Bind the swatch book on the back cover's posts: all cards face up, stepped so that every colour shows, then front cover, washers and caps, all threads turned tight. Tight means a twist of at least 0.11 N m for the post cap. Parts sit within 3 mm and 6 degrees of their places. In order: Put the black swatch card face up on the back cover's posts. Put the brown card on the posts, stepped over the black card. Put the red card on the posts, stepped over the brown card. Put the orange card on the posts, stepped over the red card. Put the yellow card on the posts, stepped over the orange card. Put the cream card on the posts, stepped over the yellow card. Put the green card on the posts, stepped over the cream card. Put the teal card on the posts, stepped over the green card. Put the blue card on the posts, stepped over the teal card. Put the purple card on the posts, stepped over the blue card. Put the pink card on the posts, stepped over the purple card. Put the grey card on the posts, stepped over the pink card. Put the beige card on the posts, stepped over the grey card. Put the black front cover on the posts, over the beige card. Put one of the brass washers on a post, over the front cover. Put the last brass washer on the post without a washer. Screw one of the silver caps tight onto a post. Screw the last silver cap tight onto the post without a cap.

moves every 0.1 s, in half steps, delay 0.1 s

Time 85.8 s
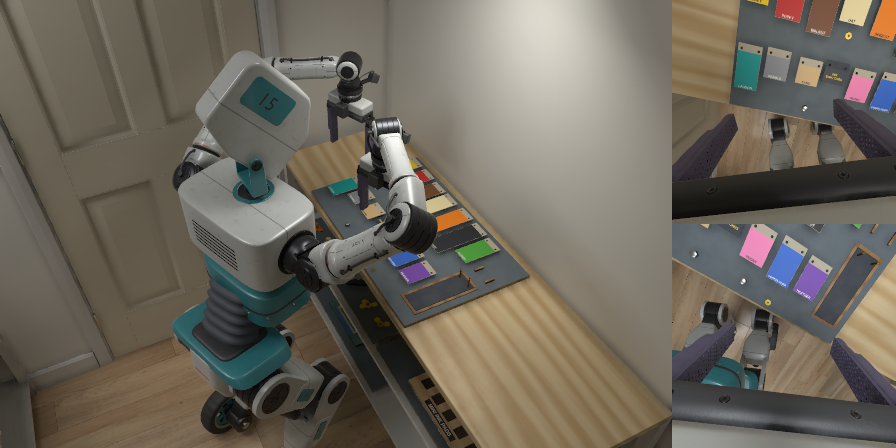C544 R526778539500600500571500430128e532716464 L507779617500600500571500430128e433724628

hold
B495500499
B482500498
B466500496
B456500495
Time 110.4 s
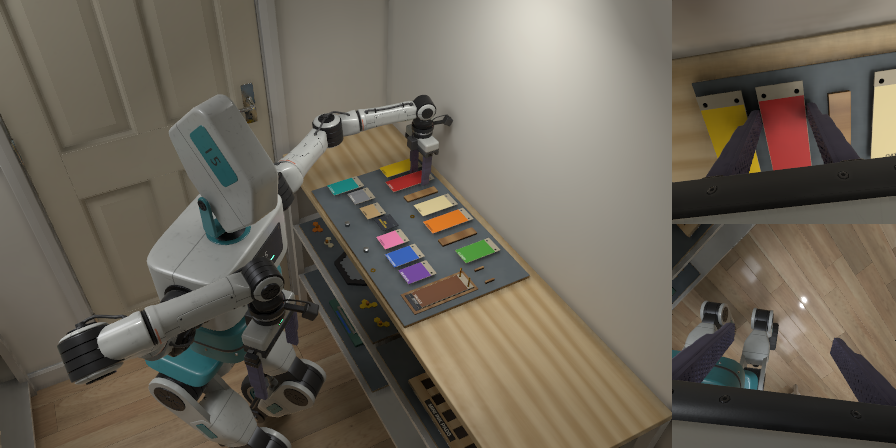C544 R465778430500600500460500408128e398716396 L562833649500600500541500409060e490770630

hold
L500500500500500500495
hold
L500498500500500500495
L500492500500500500504
L500480497
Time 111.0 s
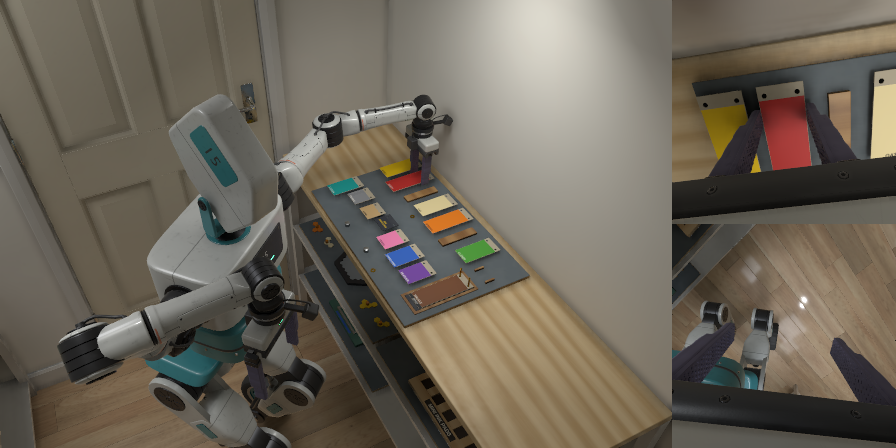C544 R465778430500600500460500408128e398716396 L562832649500600500541500409057e490770630

L502456479
L504440455
L504454425
L505476402
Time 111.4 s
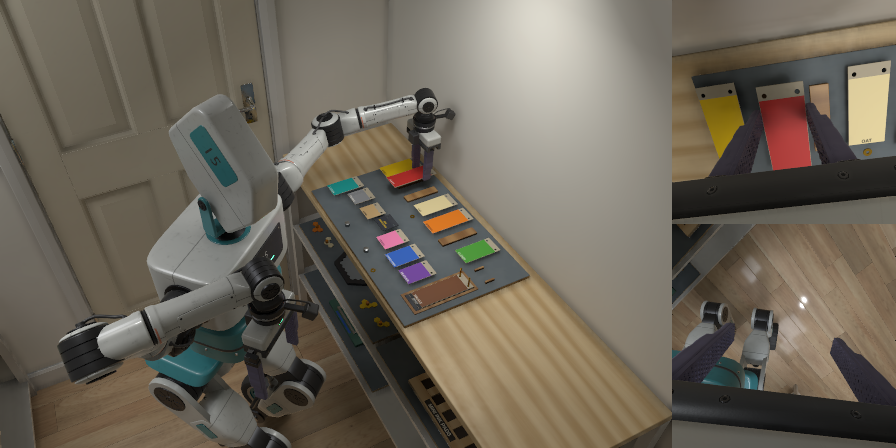C544 R465778430500600500460500408128e398716396 L563822640501600501541500409057e490769630

L505492392
L505500389
L506502386
L506502386
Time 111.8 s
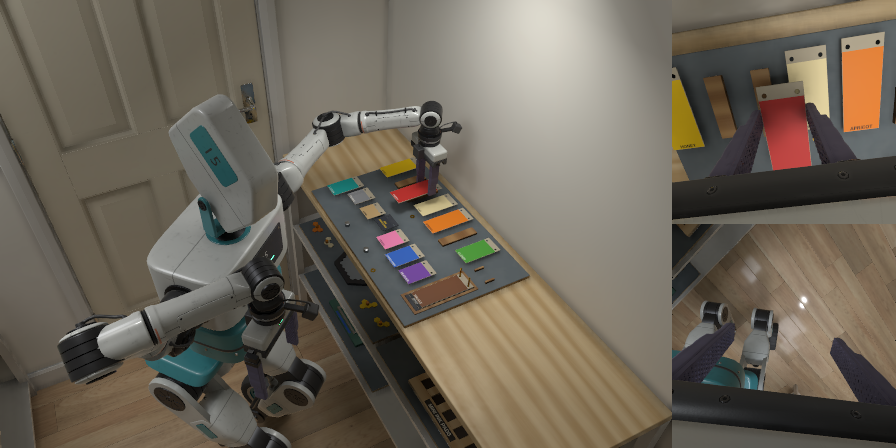C544 R465778430500600500460500408128e398716396 L564821619501600501541501409057e490769629

L507500388
L507500388e532478476
L507502388
L508500390
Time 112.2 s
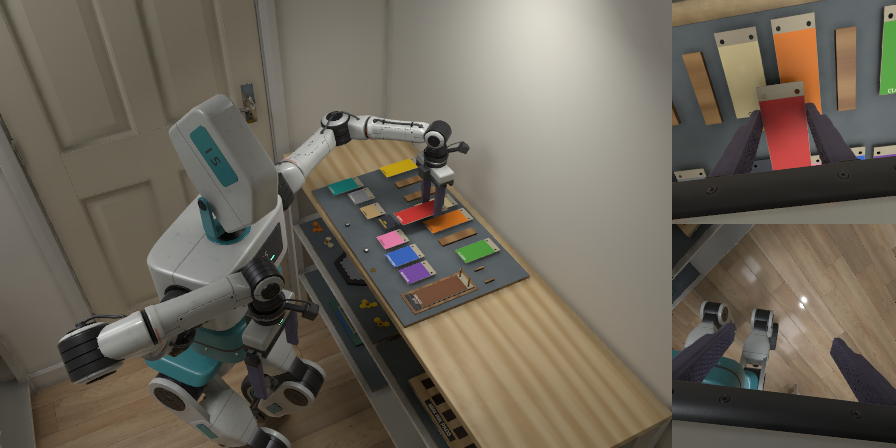C544 R465778430500600500460500408128e398716396 L566821591500600501541501409057e499764624

L505502389
L507500388
L505500389
L506500391e547474446
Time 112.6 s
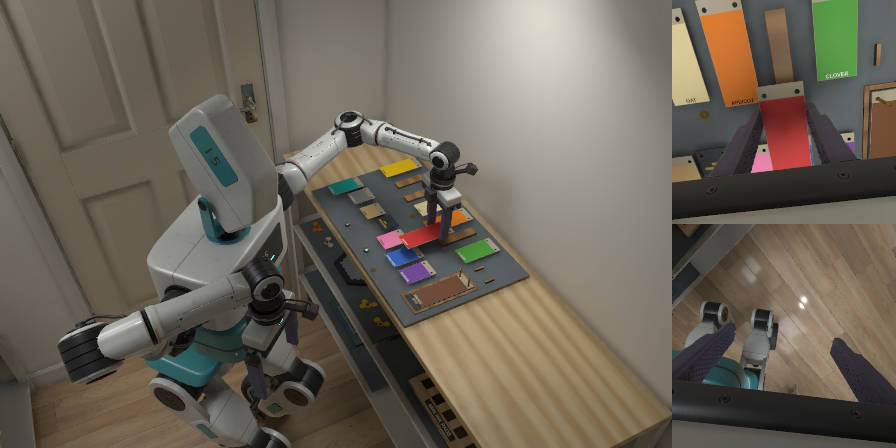C544 R465778430500600500460500408128e398716396 L567822567500600501541501409057e509760614

L506500391e545470440
L508498390e544480435
L506500391e542486432
L506502396e538488430
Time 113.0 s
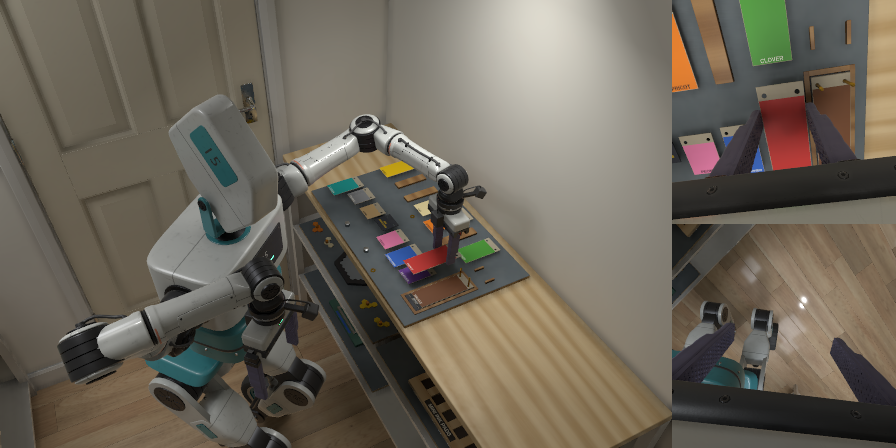C544 R465778430500600500460500408128e398716396 L568821546500600501541501409057e517756603

L507506415e529492439
L504508438
L501506467
hold
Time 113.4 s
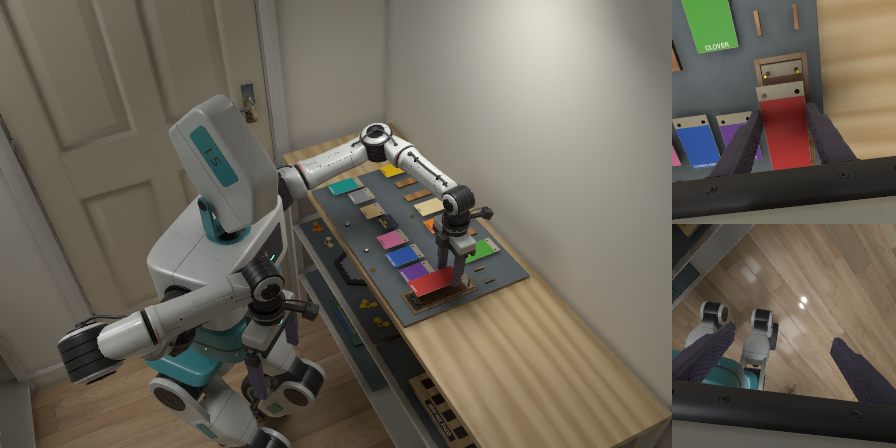C544 R465778429500600500460500408128e398716396 L569823529500600501541501409057e524754589

hold
hold
L519502509
L533504518
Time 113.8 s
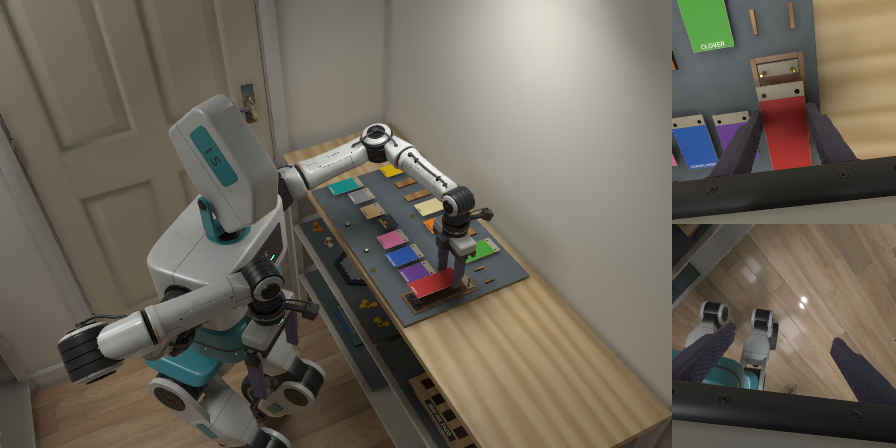C544 R465778430500600500460500408128e398716396 L570823529500600500541500409057e524754589

L527506513
L512506506
L504508502
L501514502
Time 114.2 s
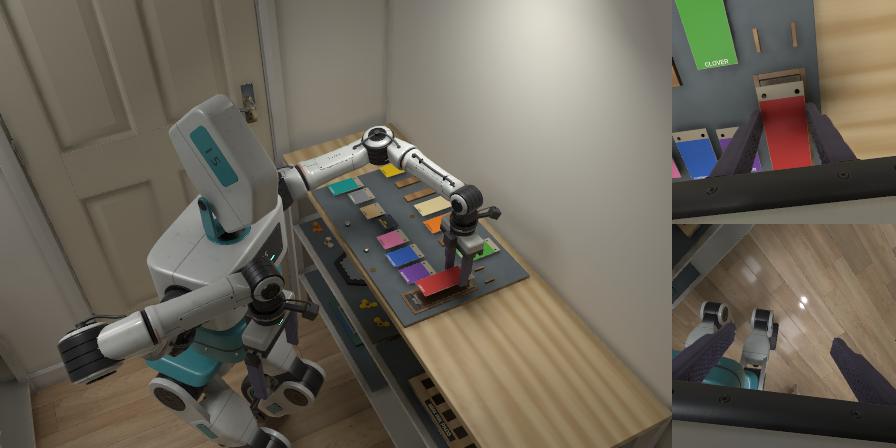C544 R465778430500600500460500408128e398716396 L574824531500600500541500409057e525755588

L500524500
L500532500
L500532500
L500526500500502500510
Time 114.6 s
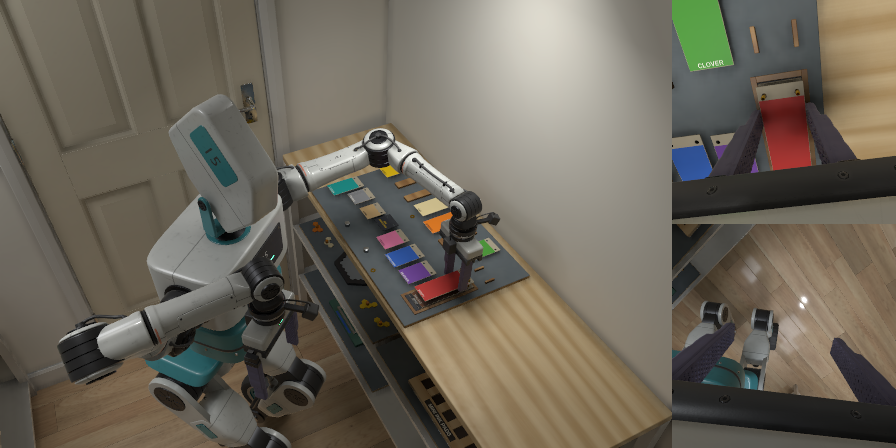C544 R465778430500600500460500408128e398716396 L575830531500600500541500409057e526757588

L498516501500502500508
hold
hold
hold
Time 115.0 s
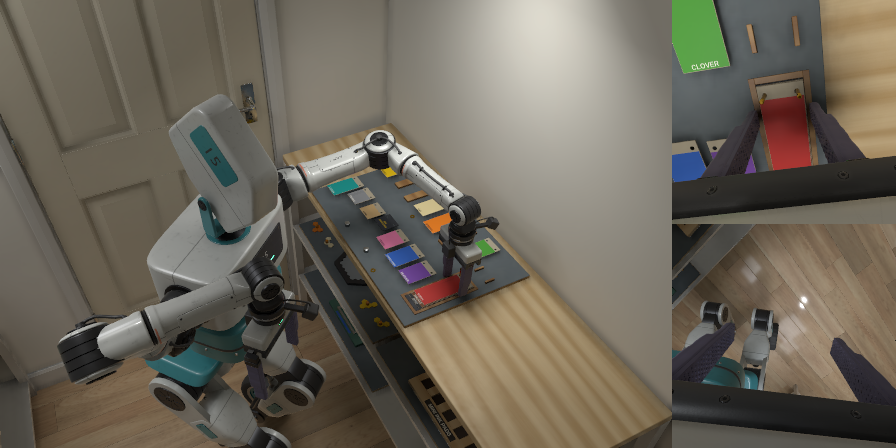C544 R465778430500600500460500408128e398716396 L574833531500600500541500409067e526759588

hold
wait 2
L501468502
L503440508e492470503
L507446540
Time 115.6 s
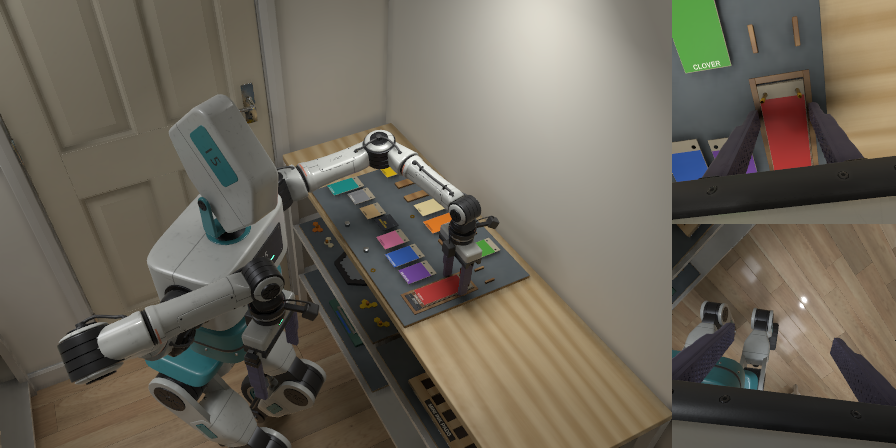C544 R465778430500600500460500408128e398716396 L575830531500600500541500409065e525758588

L512468573
L515488594
L515496598
L516500600
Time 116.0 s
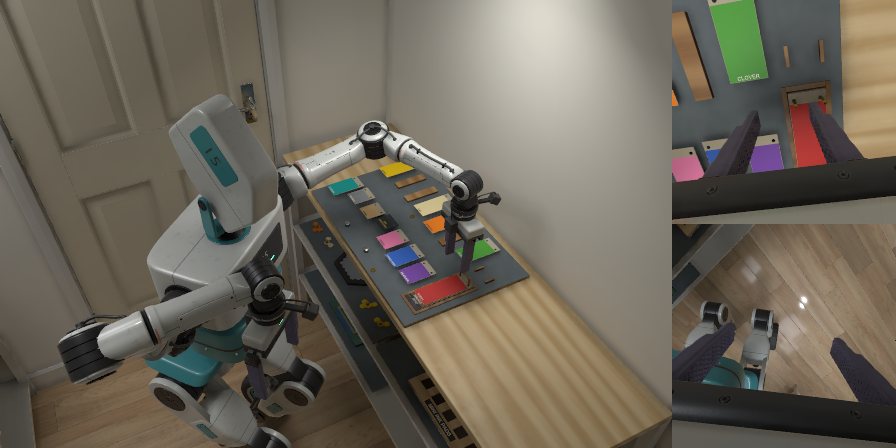C544 R465778430500600500461500408128e398716396 L577822548500600500541500409065e520756599

L516500600
L516500600e476502535
L515500598500498500500
L517500597
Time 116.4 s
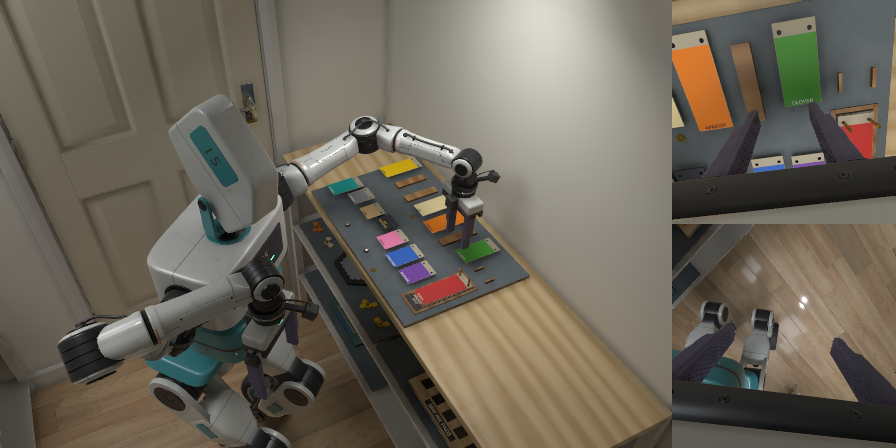C544 R465778430500600500460500408128e398716396 L580822567500600500540500409065e516758606

L518504599
L516512595
L513520588
L510526567
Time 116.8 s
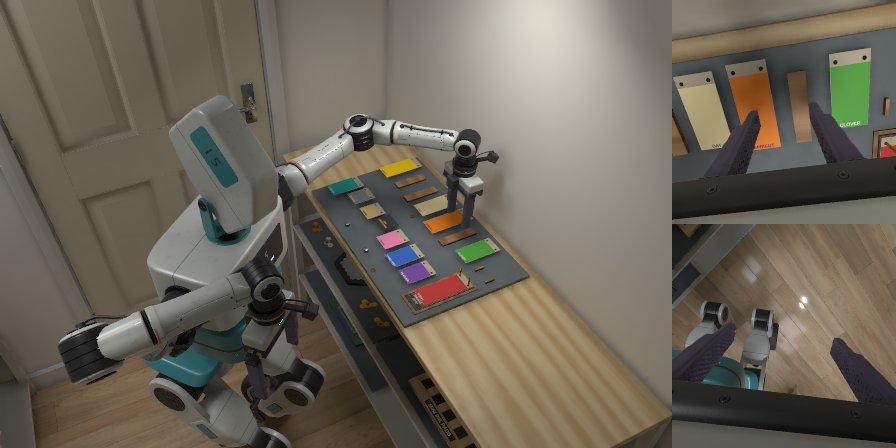C544 R465778430500600500461500408128e397716396 L584823588500600499541499409065e512760611

L508530544
L505518521
L502506506
hold
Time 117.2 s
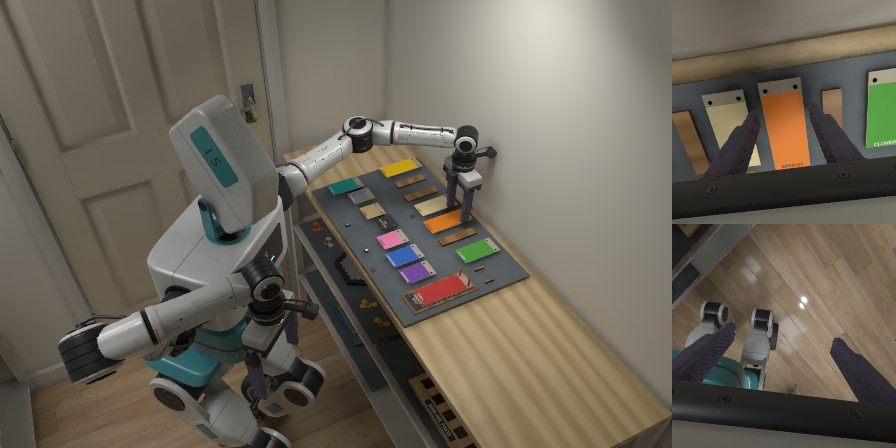C544 R465778430500600500460500408128e397716396 L586828599500600499541500409065e512763612

hold
L499514498
L499524498
L500524500e500498500
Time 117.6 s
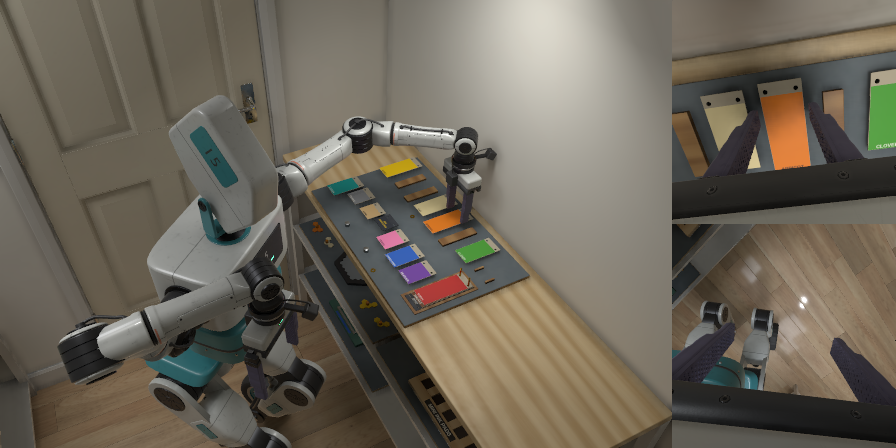C544 R465778430500600500460500408128e398716396 L586830599500600500541500409065e512763612

L500518500
hold
hold
hold
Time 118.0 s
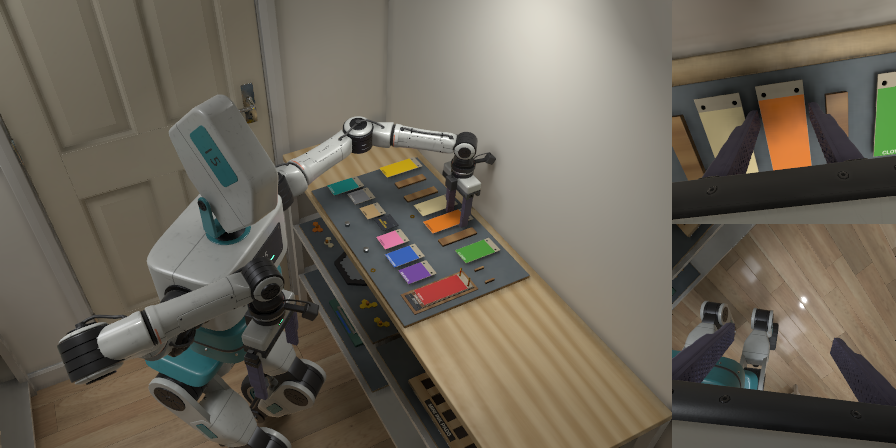C544 R465778430500600500460500408128e398716396 L586833599500600500541500409065e512763612

L500500500500500500495
hold
L500500500500500500495
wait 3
L500500500500500500495
hold
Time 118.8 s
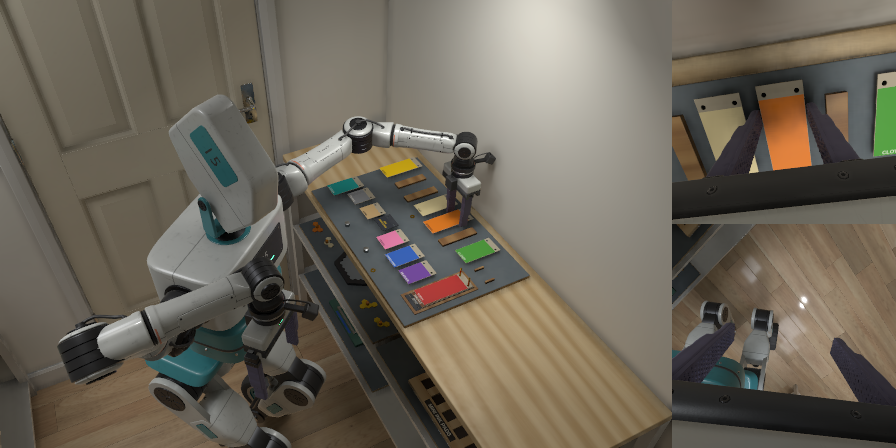C544 R465778430500600500460500408128e398716396 L586833599500600500541500409057e512763612

L500500500500500500495
hold
L500496500500500500495
L500488500500500500504
L499468488
L495444469
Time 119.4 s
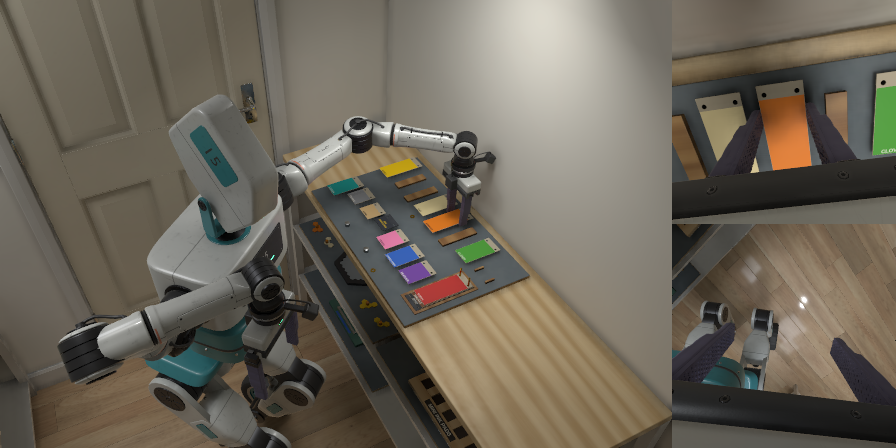C544 R465778430500600500460500408128e398716396 L586832599500600500541500409057e511763612

L486444441
L479466414
L475488399
L476496393e515486479
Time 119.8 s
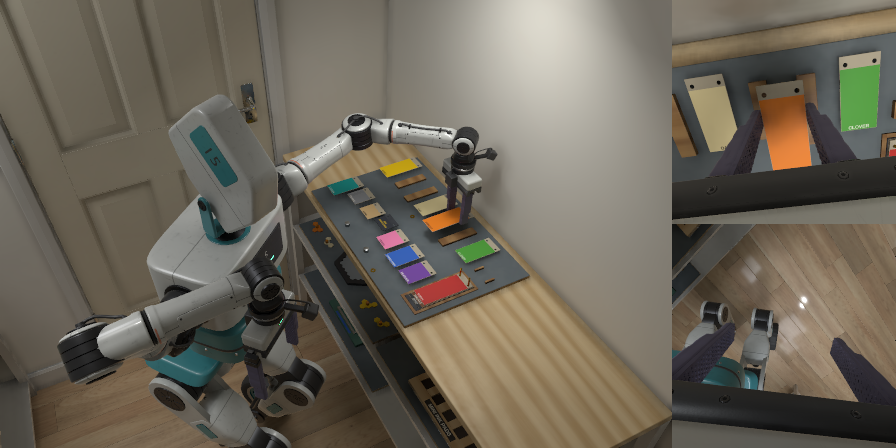C544 R465778430500600500460500408128e398716396 L583822587501600500541500409057e512760612

L475500392
L475500392
L475502392
L475500392
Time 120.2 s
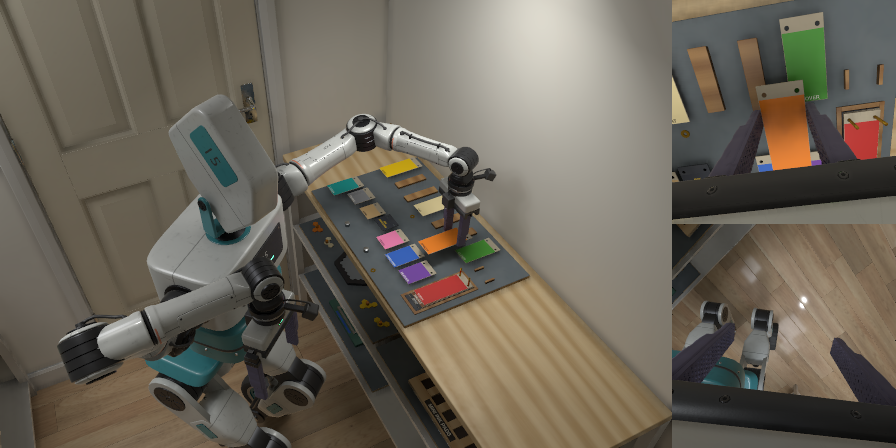C544 R465778430500600500460500408128e398716396 L577821563500600501541500409057e516757606

L476500393e528484450
L476502396e527482445
L478502407
L483506426
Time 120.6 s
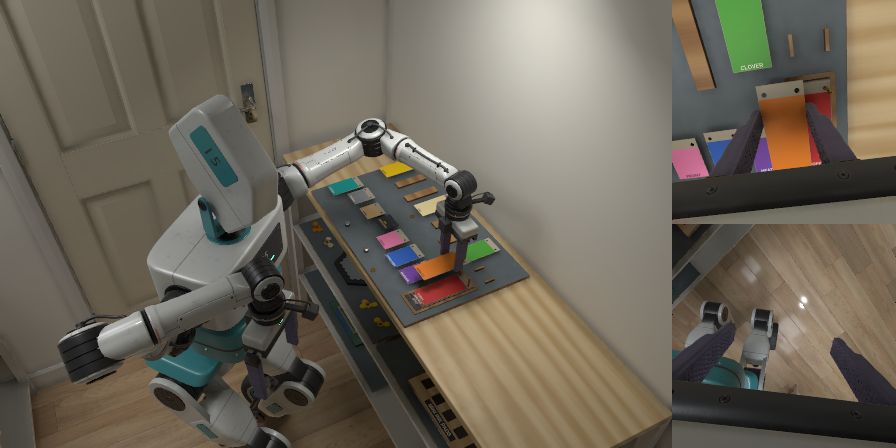C544 R465778430500600500460500408128e398716396 L572822540500600501541500409057e522754595

L488508454
L496504481
hold
hold
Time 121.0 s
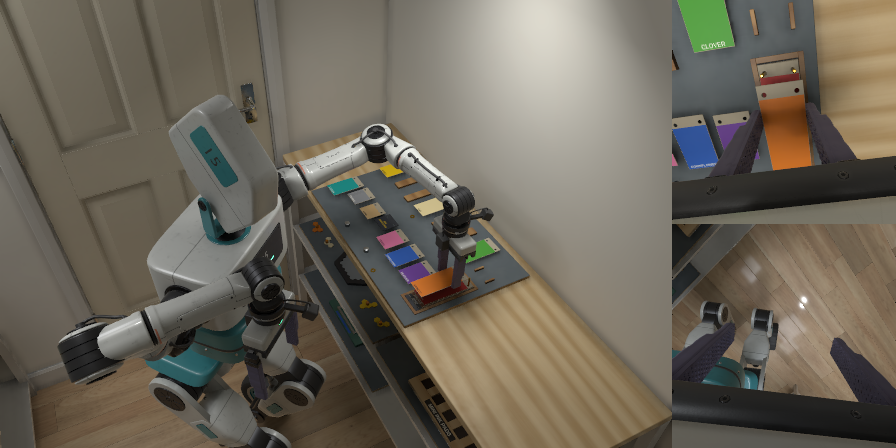C544 R465778430500600500460500408128e398716396 L569823529500600500541500409057e524754589

hold
L516502508
L532504516
L527506513
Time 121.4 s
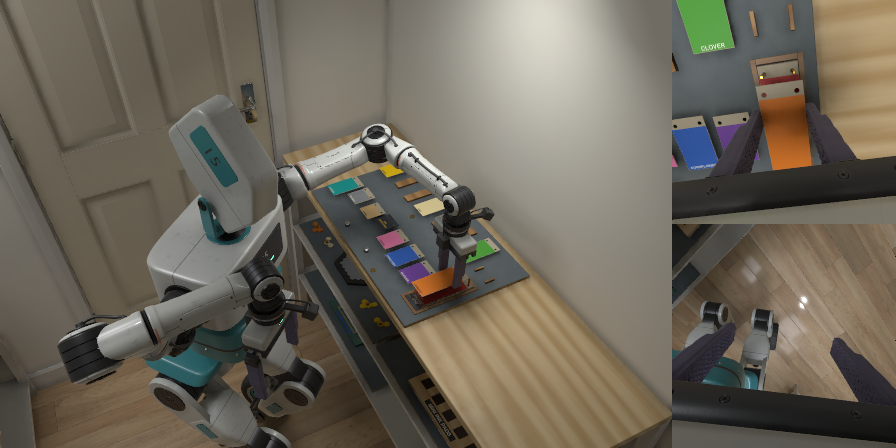C544 R465778430500600500460500408128e398716396 L571823529500600500541500409057e524754589

L512506506
L504508502
L501514502
L500524500
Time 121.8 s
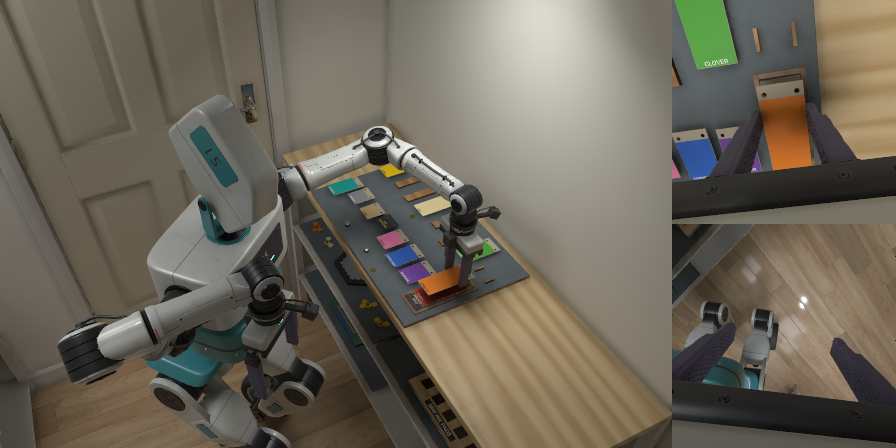C544 R465778430500600500460500408128e398716396 L574824531500600500541500409057e525756588

L500530500
L500530500
L500524500500500500510
L500514500500500500508
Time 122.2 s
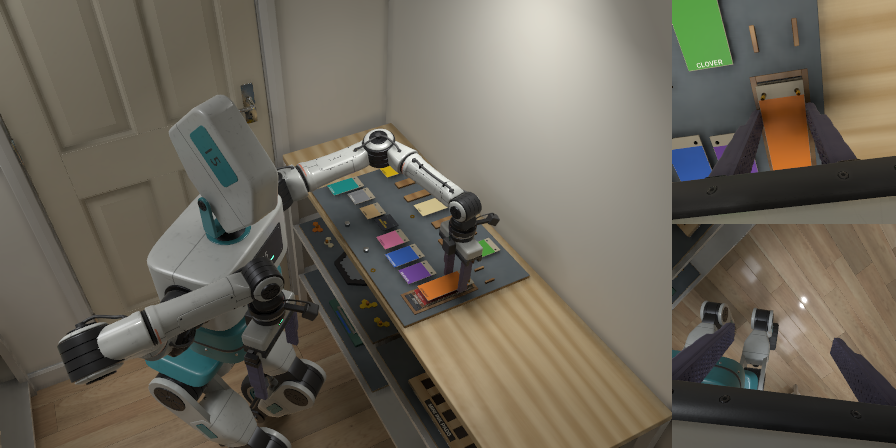C544 R465778430500600500460500408128e398716396 L574831531500600500541500409057e526759588

hold
L500500500
hold
hold
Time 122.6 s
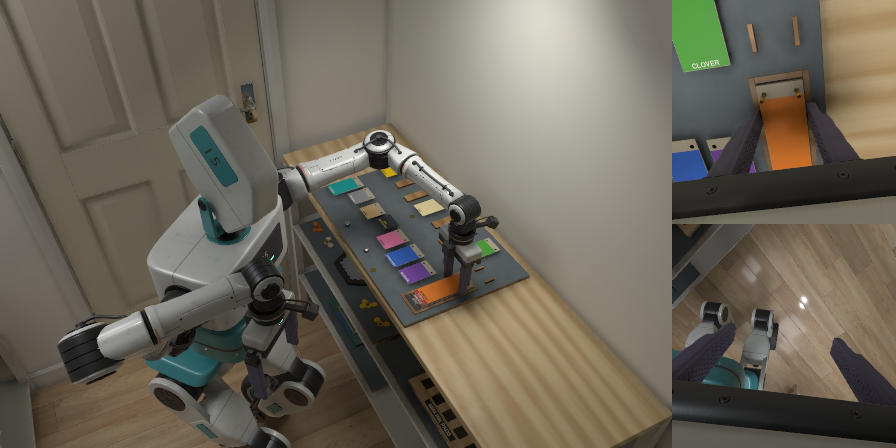C544 R465778430500600500460500408128e398716396 L574832531500600500541500409065e526759588

hold
hold
L500464503e497480500
L498434514e490468510
L492446550
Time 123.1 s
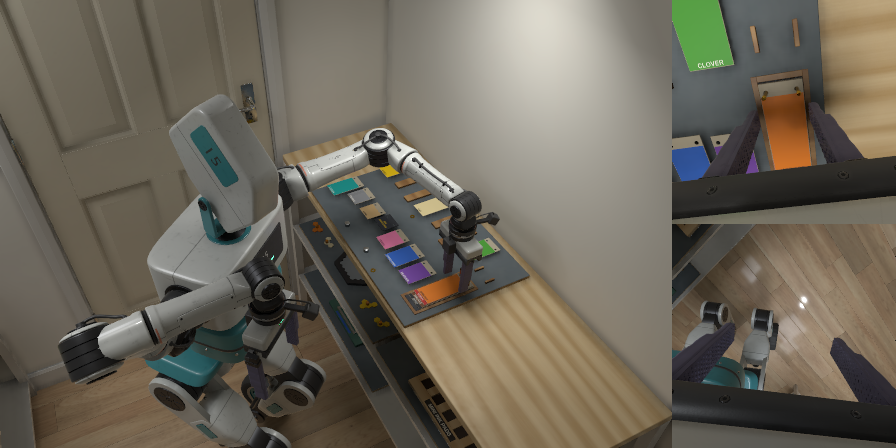C544 R465778430500600500461500408128e398716396 L574827532500600500541500409065e525757588

L487478587
L484494606
L484498609
L484500606
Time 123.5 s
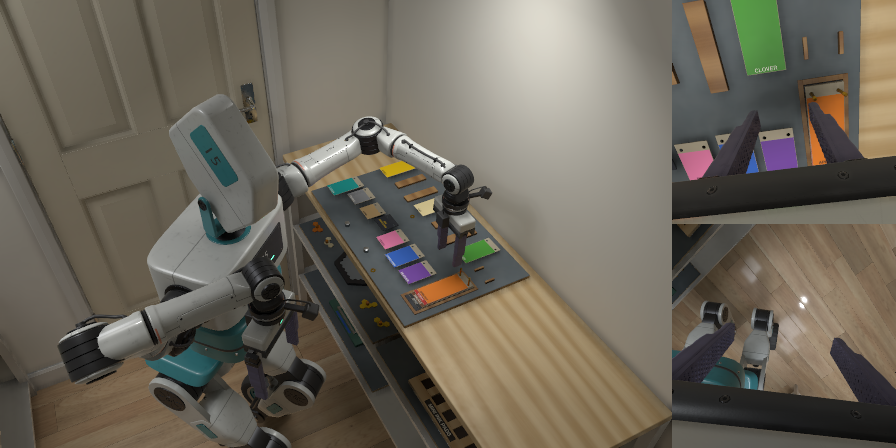C544 R465778430500600500460500408128e398716396 L571822554501600499541499409065e516757606

L485500608
L485500608
L484500609
L482500607
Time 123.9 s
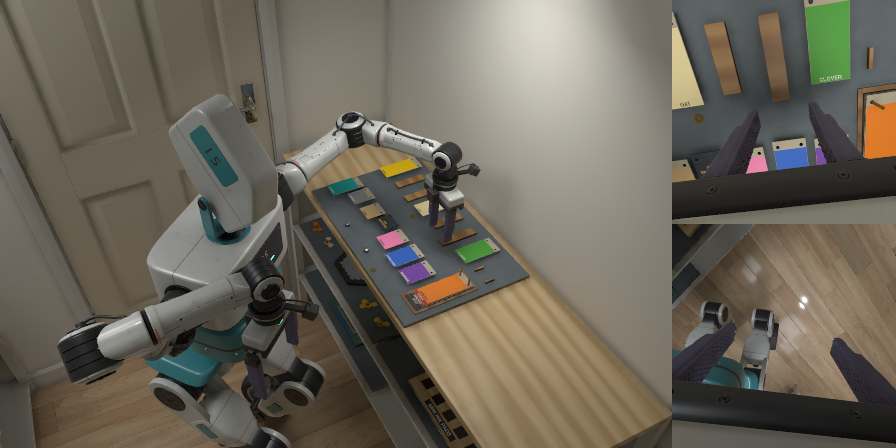C544 R465778430500600500460500408128e398716396 L568822574501600499541499409065e508761616

L484500606
L485500608
L485500608
L484500609
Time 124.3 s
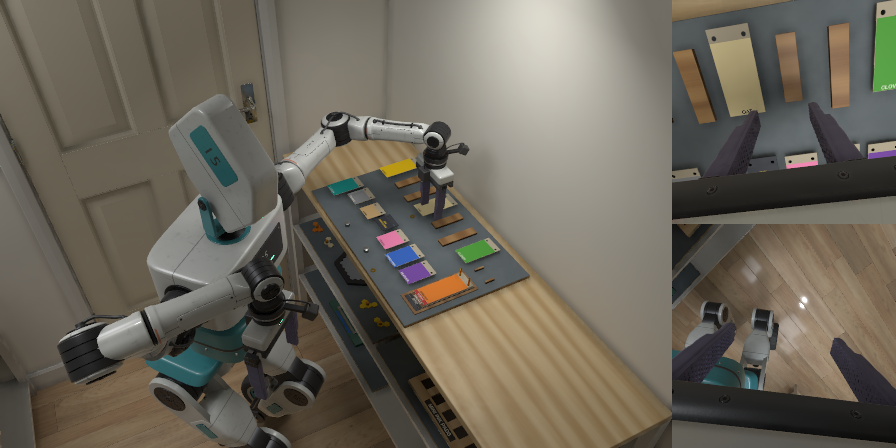C544 R465778430500600500460500408128e398716396 L565822598500600499541499409065e497766626

L484500606
L484502606
L485500608
L484500609
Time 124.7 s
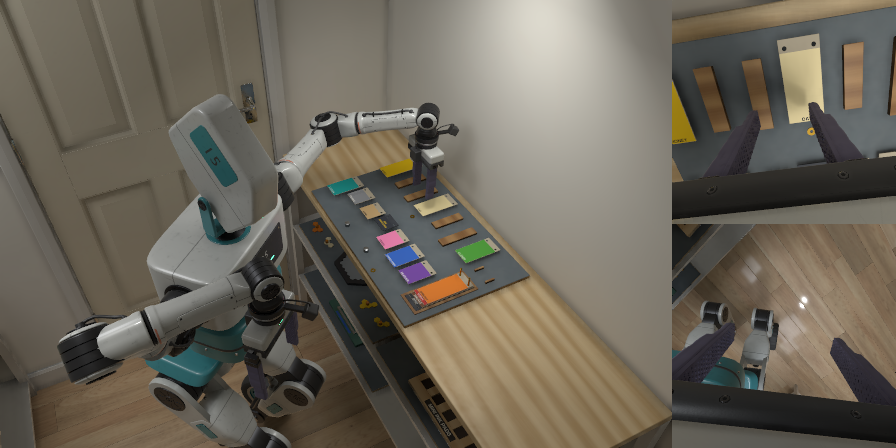C544 R465778430500600500460500408128e398716396 L561822622500600499541499409065e489770630

L485500608
L485500608
L484502606
L484508603
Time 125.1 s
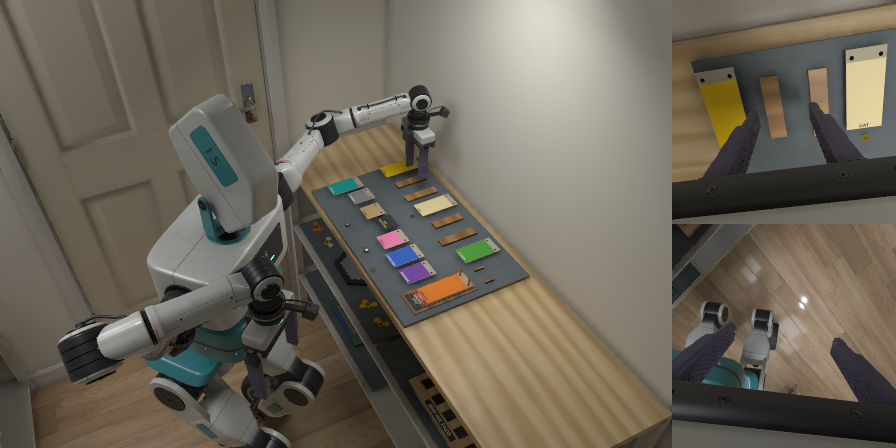C544 R465778430500600500460500408128e398716396 L557822646500600499541499409065e486771632

L488516598
L491528576
L495532551
L500520527
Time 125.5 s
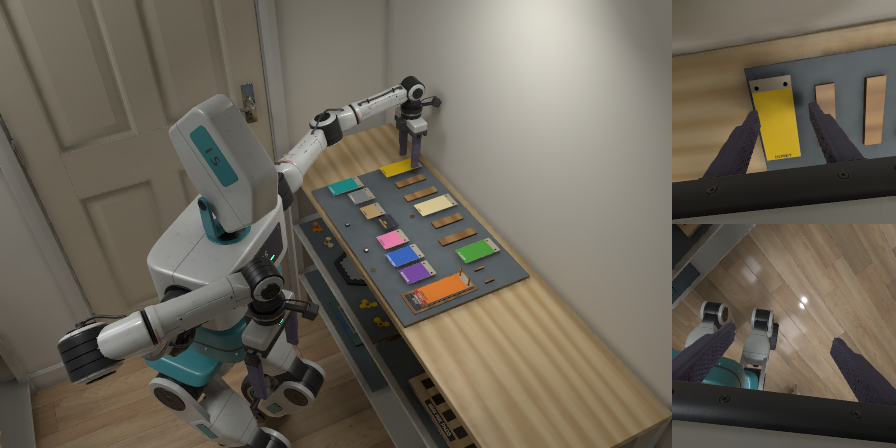C544 R465778430500600500460500408128e398716396 L554826665500600499541499409065e489770630

hold
L501500502
hold
L500504500
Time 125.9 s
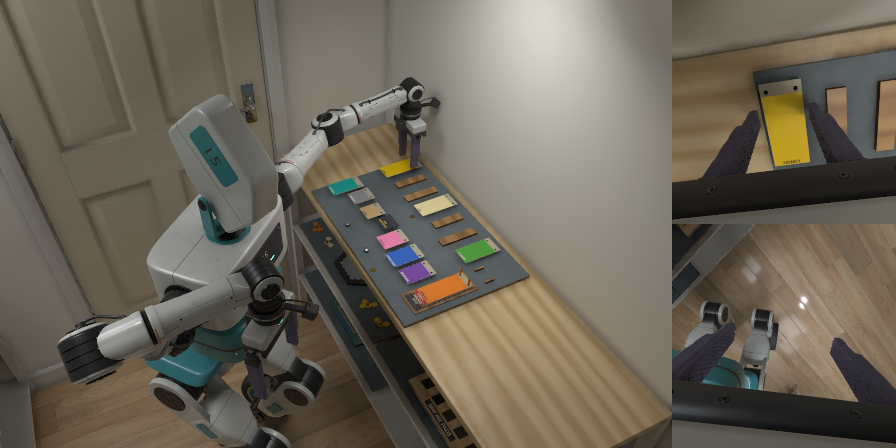C544 R465778430500600500460500408128e398716396 L554828667500600500541500409065e490770630

L499514498
L497524500
L500524500
L502518499
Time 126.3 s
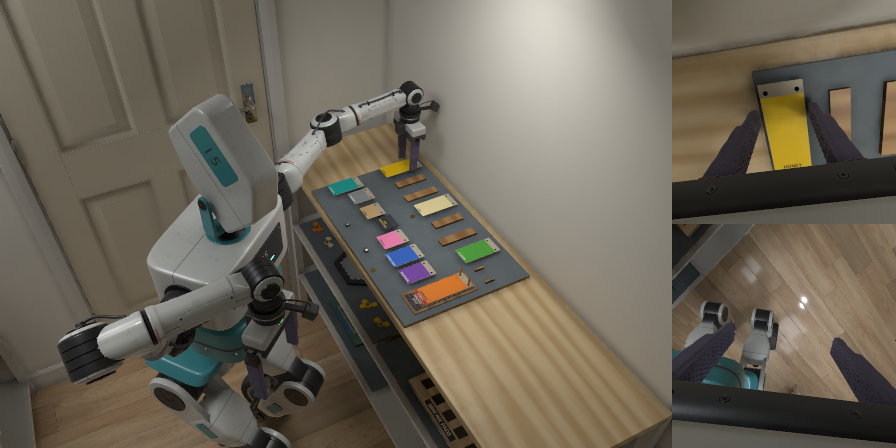C544 R465778430500600500460500408128e398716396 L554832667500600500541500409065e489770630

hold
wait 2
L500500500500500500495
hold
L500500500500500500495
